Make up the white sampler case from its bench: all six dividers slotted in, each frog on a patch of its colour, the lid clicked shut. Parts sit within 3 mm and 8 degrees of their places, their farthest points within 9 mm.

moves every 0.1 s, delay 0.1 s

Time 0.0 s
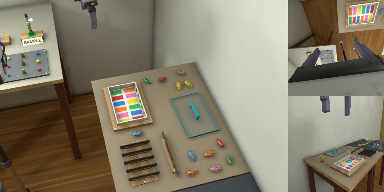C549 R453692507501600499538499407110e364652511

hold
B505498500
B517492500
B532486500
B543480501
B546479501
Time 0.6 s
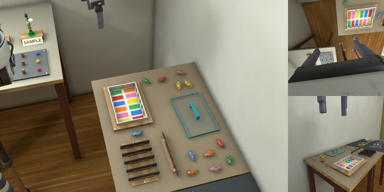C549 R464692507501600499538499407110e376652510

B540481501
B527488500
hold
hold
hold
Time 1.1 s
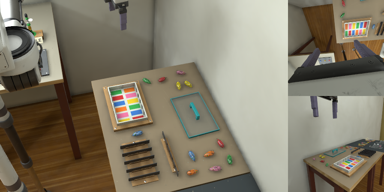C549 R478692506500600499538499407110e389652510

hold
hold
hold
hold
R502502496500498500460
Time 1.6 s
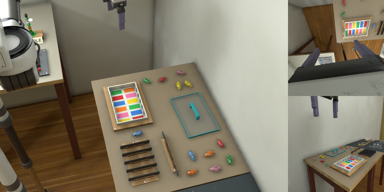C549 R477692506501600499538499407110e388652510

R505506490500496500460
R511514475500490500460
R518522462500485500460
R523528450500481500460
R526531445500478500466
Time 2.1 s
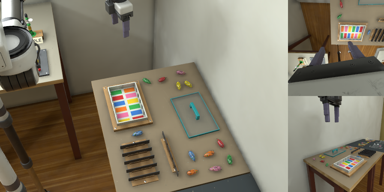C549 R484700492500600500555499416060e396651511

R527532443500477500500
R527532442500477500500
R527532442500477499500
R527531443499477499500
R527531443499477499500
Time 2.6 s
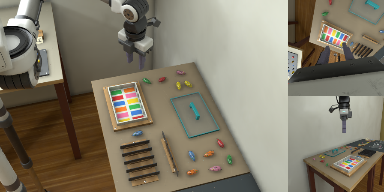C549 R498716463500600500583500444041e421649512

R527532443499476499500
R527532442500476499500
R527531443500477500500
R527531443500477500500
R528532443499477499500
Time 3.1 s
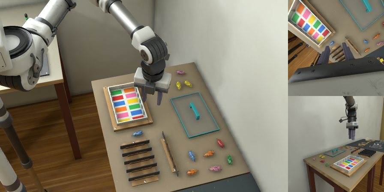C549 R511732435500600500598500481041e454652502

R528532442499477499500
R527531443499477499500
R526529446500478499500
R523525453500481499500
R516517467500487500500
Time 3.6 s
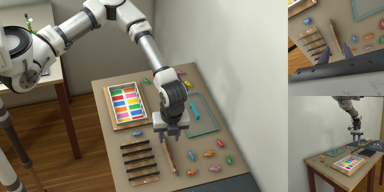C549 R524747407500600500598500519041e481662482

R509510482499492499500
hold
R501501499
R500499500500500500500
hold
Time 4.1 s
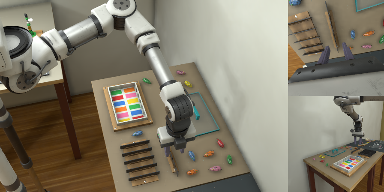C549 R527750402500600499597500526041e484664479

hold
hold
R499504503500500500480
R498509505
R497516507500501500500
R497519506
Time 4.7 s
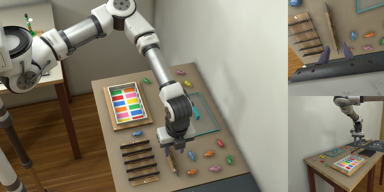C549 R526753404500600499597500526028e483665479

R498521504
R500520501
R500517500
R500511500
R500506500
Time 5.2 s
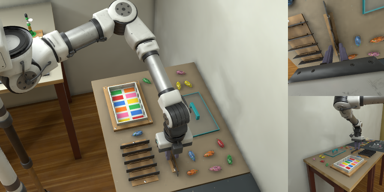C549 R525762405500600499597500525021e484670479

hold
hold
R500500500500500500480
hold
hold
hold
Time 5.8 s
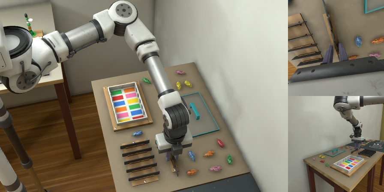C549 R525763405500600499597500525005e484670479

hold
hold
R500493500
R500486501
R498477504
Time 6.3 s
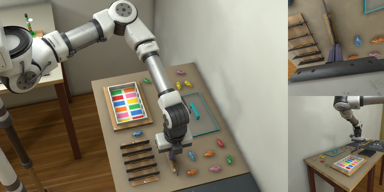C549 R525760405500600499597500525001e484669480

R494474510
R484480523
R475491537
R467498549499500501500
R463500555
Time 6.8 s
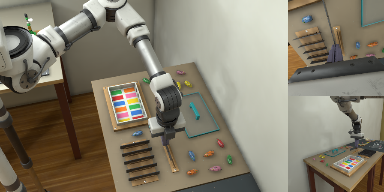C549 R516752418501600499597500525001e471662492

R462501557499500500500
R462501556499500500500
R461501557499499500500
R462501556499499500500
R465502552499500500500
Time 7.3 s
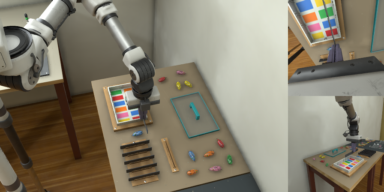C549 R497752447502600497597499526001e439656509

R469503545
R479503531
R488502517
R496502507
R499501502
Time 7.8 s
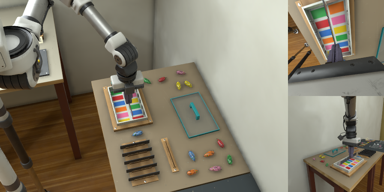C549 R487754461502600496597499525001e422654513

hold
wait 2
R500501500
R500502499499500500500
R499503499
R499503499
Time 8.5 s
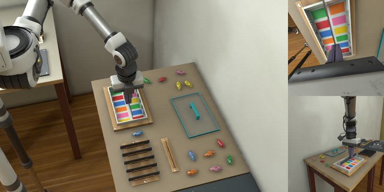C549 R487754461502600495597500525001e422655513

hold
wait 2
R500501500
R500502500
R500503500
R500504500
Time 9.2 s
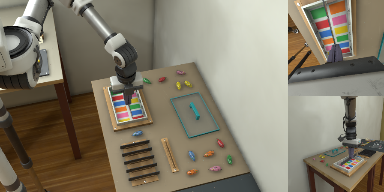C549 R487755460501600495597500525001e422655513

R500504501
R500504501
R499504502
R499504501501500501500
R500505500
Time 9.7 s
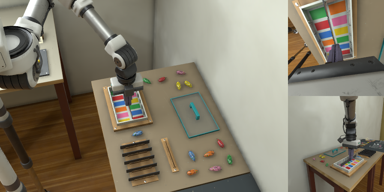C549 R487757461501600495597500525001e423656513

R500506499502500501500
R500507499502500500500
R500507500
R500508500
R500508500500500500500
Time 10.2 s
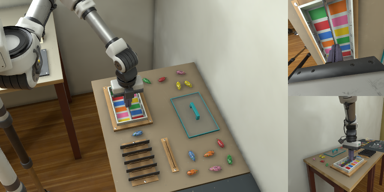C549 R487760461501600499597500525001e426658513

R500508499
R500507499
R500507500500500500500
R500507500
R500506500
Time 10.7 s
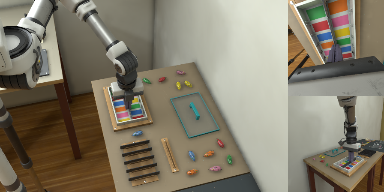C549 R487762461500600499597500525001e427659513

R500500500
hold
hold
hold
hold
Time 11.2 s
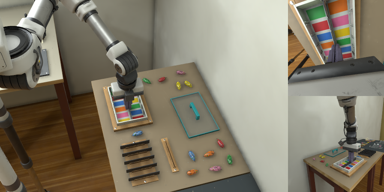C549 R487762461500600499597500525001e427659513

hold
R500500500500500500513
hold
hold
hold
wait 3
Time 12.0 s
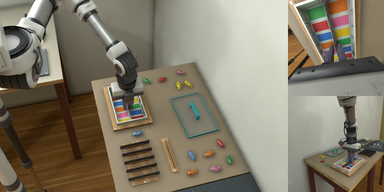C549 R487762461500600499597500525014e427659513

R500495500
R500488499
R502478499
R505472497
R517478492500499500500
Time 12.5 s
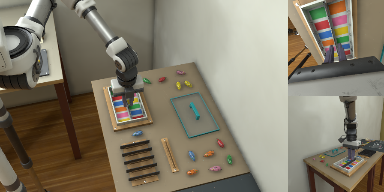C549 R488755460500600499597500525014e425654512

R531490485500498500516
R547498477500497499500
R557500473500497499500
R561499471501497498500
R562500470501497498500
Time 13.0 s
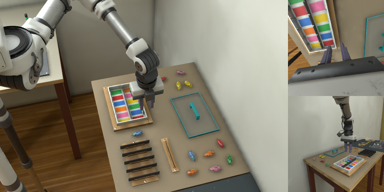C549 R511752450501600500596499529030e448657506

R562499470500497498500
R562500470500497498500
R562499471500497498500
R561500471500497498500
R562500471500497498500
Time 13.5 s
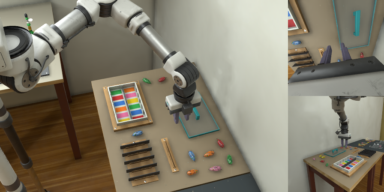C549 R542752435503600500594497535030e474664490

R561503471501497498500
R558507473501497498500
R551512476500498497500
R536511484500498498500
R520508492
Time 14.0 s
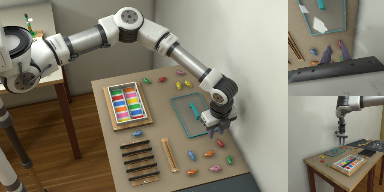C549 R568756422505600501592495539030e491673469

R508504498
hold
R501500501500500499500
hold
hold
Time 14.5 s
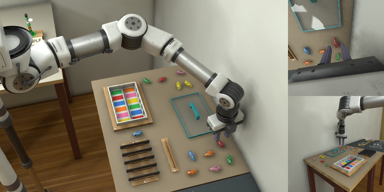C549 R570757422506600501592494539030e492674467

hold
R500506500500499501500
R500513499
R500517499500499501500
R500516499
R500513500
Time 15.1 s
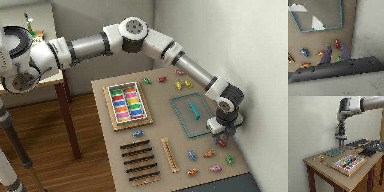C549 R570763422504600501591496541030e493677465

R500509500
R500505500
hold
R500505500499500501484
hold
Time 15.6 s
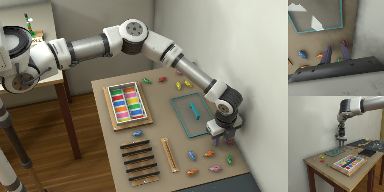C549 R570764422505600501591495541030e493678465

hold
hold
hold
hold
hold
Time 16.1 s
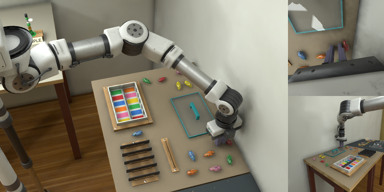C549 R570765421504600500591496541014e493679465

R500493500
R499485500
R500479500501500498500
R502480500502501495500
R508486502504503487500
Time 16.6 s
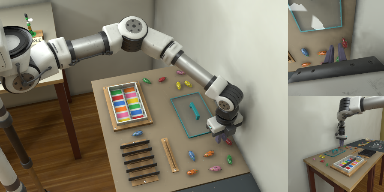C549 R570758421507600502591493540014e492674467

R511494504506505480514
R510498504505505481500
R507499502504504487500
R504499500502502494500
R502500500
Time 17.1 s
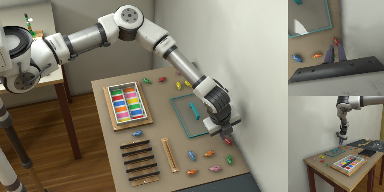C549 R574757423532594508589467533025e489669472

hold
hold
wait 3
R501503500500500499496
R502507501
R503511501500499500500
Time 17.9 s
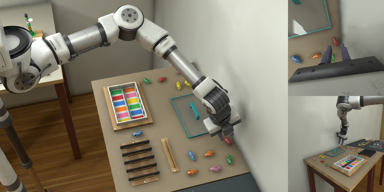C549 R574757423533594508588467533028e489670471

R504512501
R504513501
R504512501
R503509501
R502506501
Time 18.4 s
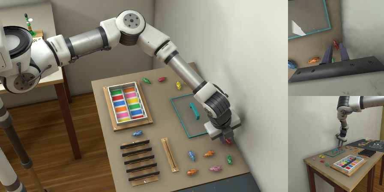C549 R576763423532594508588467533024e490674470

R501503501
hold
hold
R500500500500500500490
hold
hold
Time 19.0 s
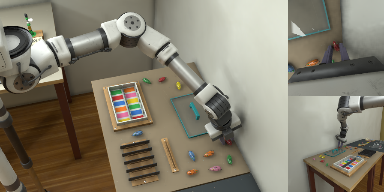C549 R577764424532594508588467533017e490674469

hold
hold
hold
R495500499
R490499498
R484499496
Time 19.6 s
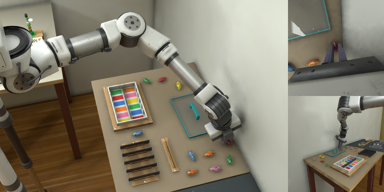C549 R575764423532594508588467533014e490673470

R483500496
R485501496
R490501498500500500508
R495501499
R498501499
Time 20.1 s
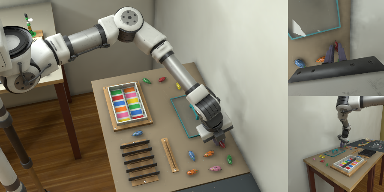C549 R569764422533594508588466533014e488671473

hold
R500500500500500501500
R501500500498500506500
R501501500497500512500
R501502500496500517500
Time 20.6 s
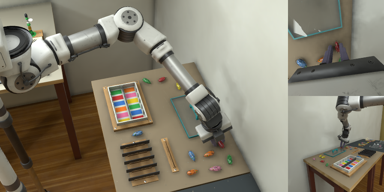C549 R569764421528596506590472534022e489673472

R500503500496500519500
R499502499495501517500
R499502499496501513500
R500501500498500507500
hold
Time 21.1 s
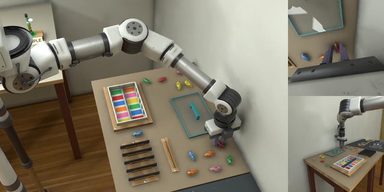C549 R569765422501600499594499534022e493679464

hold
R500500500500500500492
hold
R500500500
hold
hold
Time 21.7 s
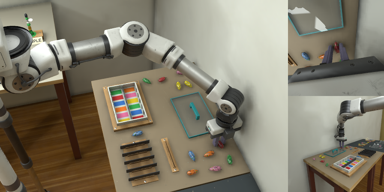C549 R568765421500600499594500534016e493679464

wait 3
R500493501
R500485501
R499472501
R496466501500503500500
R485472506501510500500
